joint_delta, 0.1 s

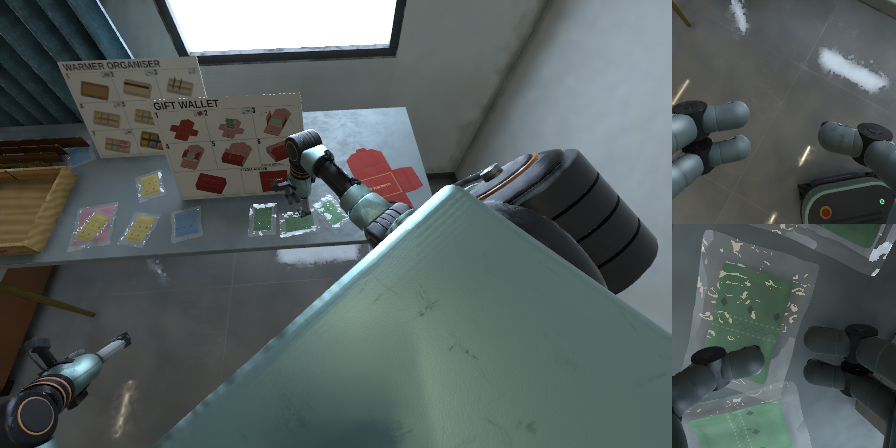R joints 20 12 71 23 -90 10, 536 -282 820, 5 20 -98, 97 -24 0, 23, tips 0 -21 129, 12 20 130, -12 19 131. L joints -13 15 124 17 -75 87, 468 253 934, 56 -12 -82, -21 -98 0, 40, tips 0 29 130, 12 -28 131, -12 -28 131. Torso joints 803. Base. Camera 102 -45 1548, 37 -34 -87, -68 -74 0

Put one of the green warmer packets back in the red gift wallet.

R505489456489538486499t500500500i500500500m500500500 L500500500500500500501t500500500i500500500m500500500 B500500500
